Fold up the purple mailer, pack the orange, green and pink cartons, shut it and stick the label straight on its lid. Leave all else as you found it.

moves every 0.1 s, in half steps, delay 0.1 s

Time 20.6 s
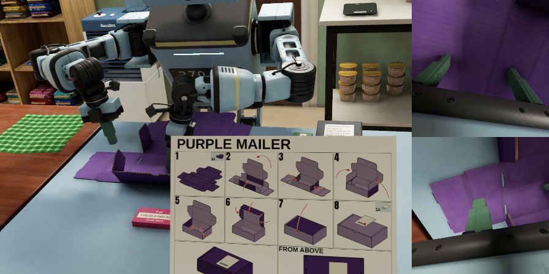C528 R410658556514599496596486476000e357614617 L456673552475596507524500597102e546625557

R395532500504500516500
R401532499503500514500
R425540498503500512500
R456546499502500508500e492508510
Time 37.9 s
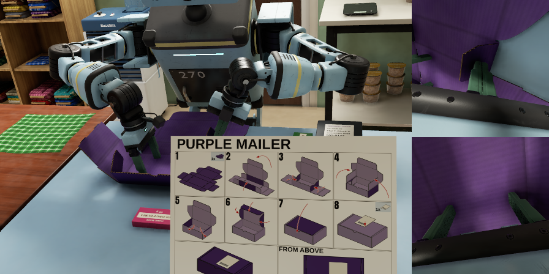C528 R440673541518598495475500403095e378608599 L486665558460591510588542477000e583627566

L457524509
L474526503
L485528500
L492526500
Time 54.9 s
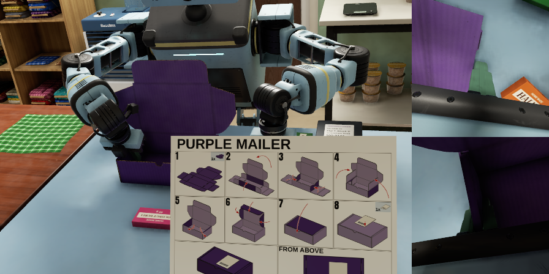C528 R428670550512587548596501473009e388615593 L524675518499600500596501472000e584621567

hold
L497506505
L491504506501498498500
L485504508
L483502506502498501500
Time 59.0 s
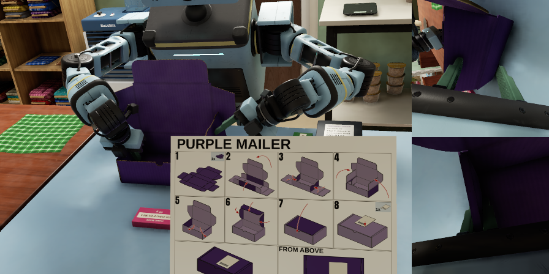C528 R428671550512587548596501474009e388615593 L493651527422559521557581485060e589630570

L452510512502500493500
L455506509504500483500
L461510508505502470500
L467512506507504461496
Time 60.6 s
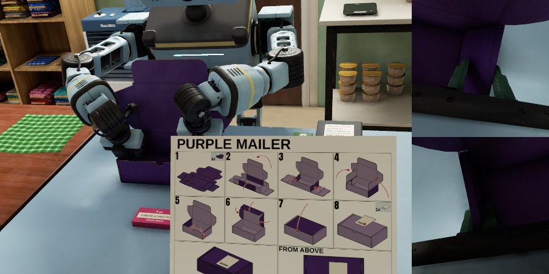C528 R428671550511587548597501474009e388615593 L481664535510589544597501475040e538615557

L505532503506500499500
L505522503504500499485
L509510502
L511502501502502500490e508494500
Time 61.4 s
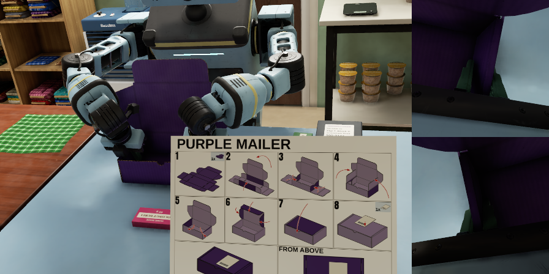C528 R429671550512587548597501475009e388615593 L484669536511587549597502475023e539617557

L508496498499500496490
L506498499499500496491
L504500499499502496493
L502500500500502498494
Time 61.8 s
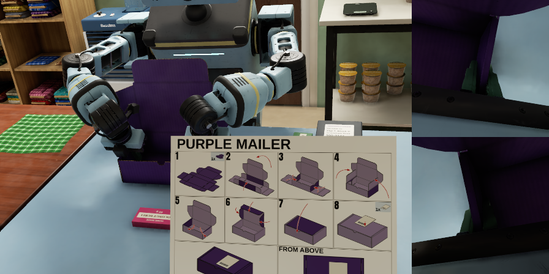C528 R429670550512587548597501475010e388615593 L486668536511587548597501475012e540617556

L502502500
L500516500
L500530500
L500538500501502498506
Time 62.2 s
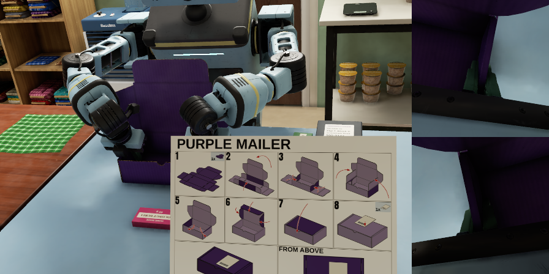C528 R429671550511587548597502475009e388615593 L486669536512587548597501475010e540617556

L500542500
L500534502
L502528501
L503528503
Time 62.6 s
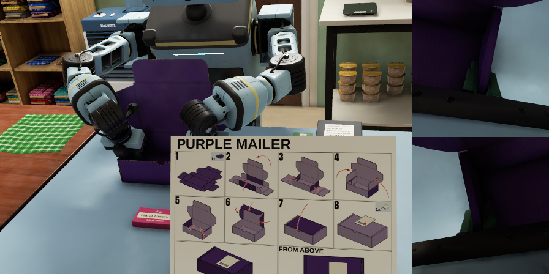C528 R429670551511587548597502474009e388615593 L485672535512588546597500475010e540619557

hold
hold
hold
L501508504508500498511
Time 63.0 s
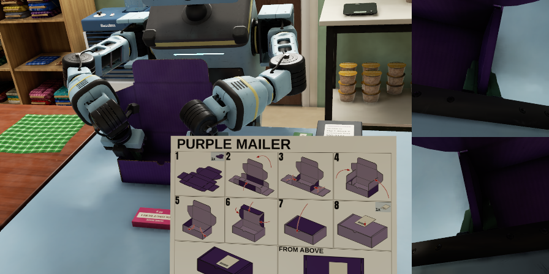C528 R429671551511587548597502474009e388615593 L485672535512588546597500475010e540619557

L501492504508500498524
L499470504504502499500e498478500
L498448500496502501506e506458500
L498424492484500504500e519446501
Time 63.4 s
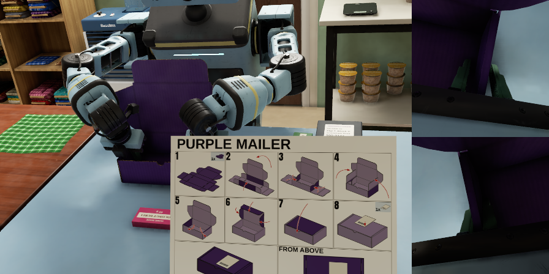C528 R428671550511587548597502475009e388615593 L485670535512588547597500474034e540617556

L500410485477498506507e528436505
L517414479471498507500
L539436474471494507510
L565460465473490507500
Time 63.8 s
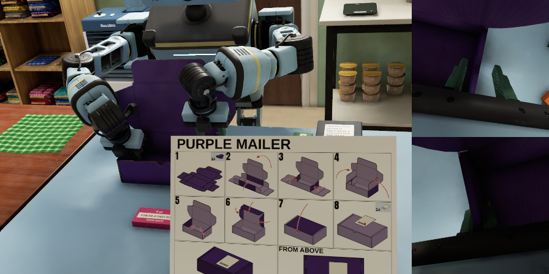C528 R428670550511587548597502475009e388615593 L486654533509593534597500475045e546604557

L585474460474486505507
L594484455476478502500e590488520
L593490453480470501505e580490523
L590498450487460499500e561496520
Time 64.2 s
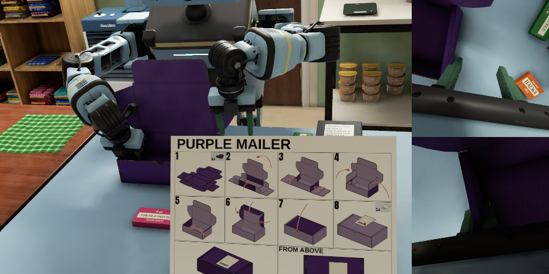C528 R428671550511587548597502474009e388615593 L504645524503599512599499487062e565600561

L588506447494452500505e548504517
L589508444496448499500e536508511
L589506444496446499506e530504511
L589506444496446499500
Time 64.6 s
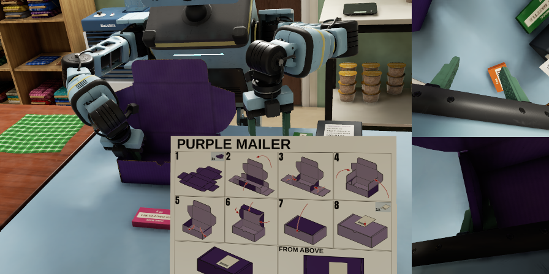C528 R428671550511587548597502474009e388615593 L521645514500600506599499516072e577600565

L587508445493448498505
L587508445493446498500
L584508448496450499500
L560506462498464499500
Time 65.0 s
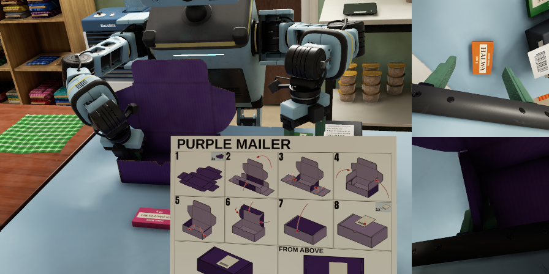C528 R428671550511587548597502474009e388615593 L543647500499600502581499559083e581602566

L534504479498480499500
L512500491498492499500
hold
hold
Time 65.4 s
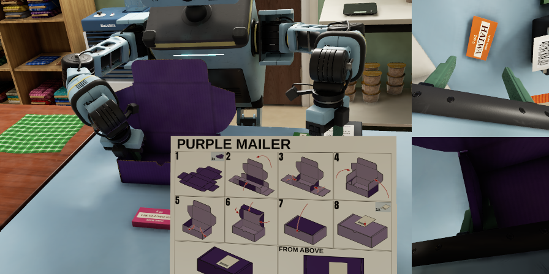C528 R428671550511587548597502474009e388615593 L552648495500600500568500573083e581603566

hold
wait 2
L498500499
Le499494502
hold
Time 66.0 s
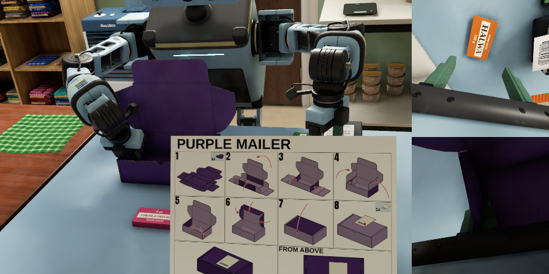C528 R428671550511587548597502474009e388615593 L552647495500600500569500573083e581603566

hold
hold
R500488500 L489544507500502500500
R500476502503502503500 L478584512500504500500
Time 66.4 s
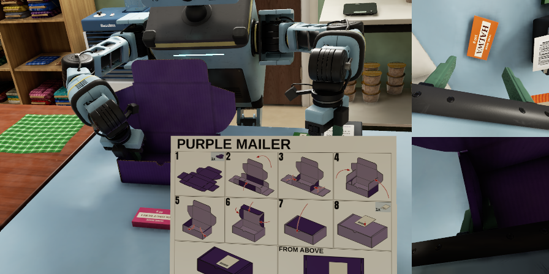C528 R428671550511587548597502474009e388615593 L552647495500600500569500573083e580602566

R509476510502512501500 L479598514e512536499
R516482523500526500500 L480588511500502500497
R523490533500542498500e451488525 L486568510500502500500
R531496540500550498500 L493548506
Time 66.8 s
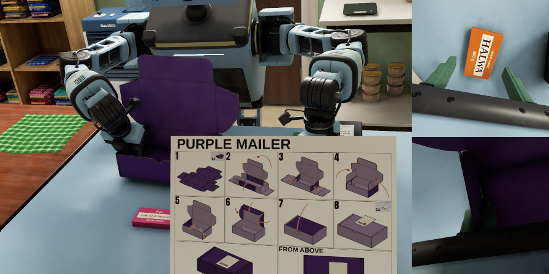C528 R430666553514587548593504465009e385613594 L547666497500600500570500571080e583610566

R537498540500554498500 L499528502
R542500535500554498500 L499516502500500500484
R547500529500554498500e458494531
R548498525500550498500 L500502500
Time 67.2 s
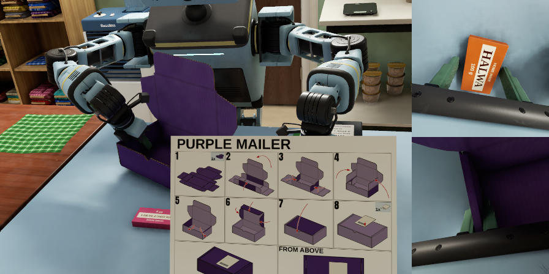C528 R436666560530587540576504435009e373612601 L547674498500600500571500571074e583613566

R528498513500532498500e479514516
R509500504e489538507
Re496548501
Re500548500
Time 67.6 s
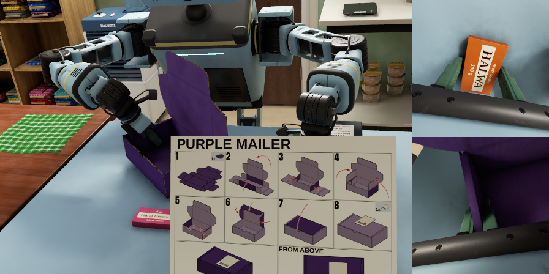C528 R444666565541587529553503415009e369614605 L547674498500600500571500571064e583613566

Re500548502
Re504548501
Re506550500
Re510548499 L500500500500500500484
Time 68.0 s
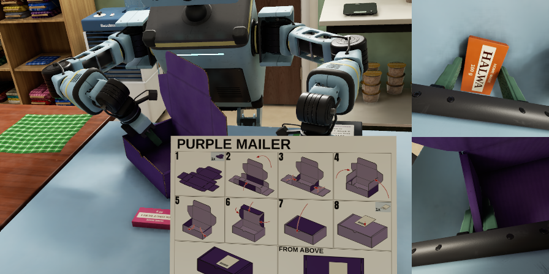C528 R444666565541586529553503415009e369625605 L546674498500600500571500571064e583613566

R517500504500516500500e503540505
R541500508498540500500e497530511
R553500507498552500500
R557500504498554499500 L500498500
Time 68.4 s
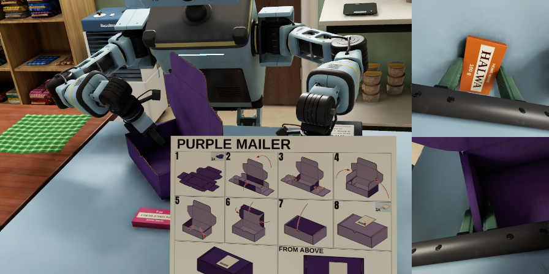C528 R448666566544587523540504409009e370634606 L547674498500600500571500571058e583613566

R555500498500554498500 L500476500
R556498492500554500500 L500444500
R557498488498554500500 L502416500
R555500482498554500500 L503402497e492456500
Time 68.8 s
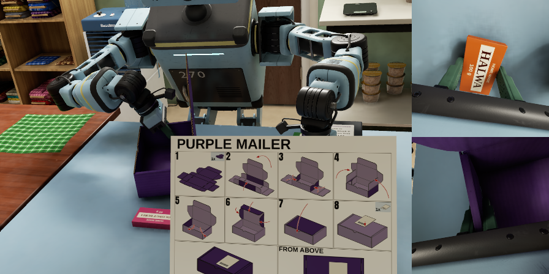C528 R460666565550587503500504400009e371635606 L546668498500600500571500571058e583611566

R551500474498554499500e527492477 L501408504500492500500e495456503
R548498469498554500500 L498424515500482500500e504466509
R544498464498554500500 L492450533500468500500e518480514
R543500460498556500500 L486472551500454500500e533486523
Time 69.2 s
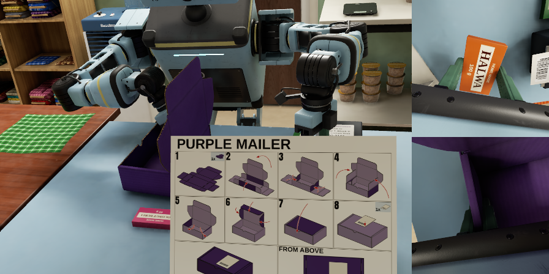C528 R472666560547587482460503409009e377634601 L547649499500600500566500575058e583602567

R538500455500556500500 L485488562500446500500
R533498450498554500500 L481488565500444502500
R526500450498554500500 L481488563500444502500
R523498447498554500500 L479488563502444500500
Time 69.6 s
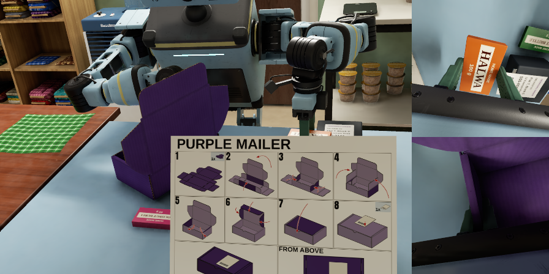C528 R480666550535587465426503433009e389633594 L543645512500600499533501595058e591600572

R519498444498554500500 L480488565502444500500e524490521
R512500443498554500500 L481488565500442500500e521490519
R506500443498554500500 L481490563500444502500e519490518
R502500442499554502500 L482490560500446502500
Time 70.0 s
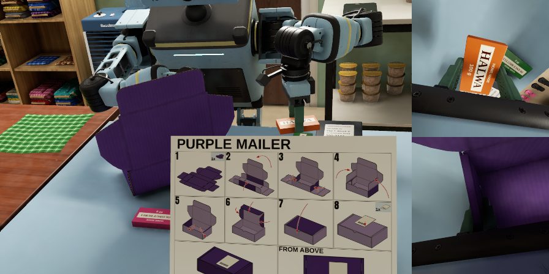C528 R485666540521587455407504464009e403631589 L539642524500600499495501600058e596599577

R493498440499554502500 L488492542500462500500
R488500443498554500500
R488498453498544500500
R490498469500530502500e538482494 L498500500502500501500
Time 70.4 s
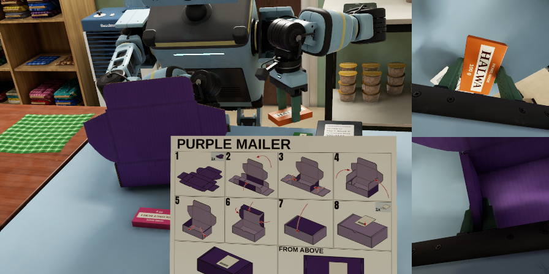C528 R484666525498587450401504511009e417629587 L536641535500600499463501593058e599598579

R494498483500516502500
L500498500500500500500
hold
hold
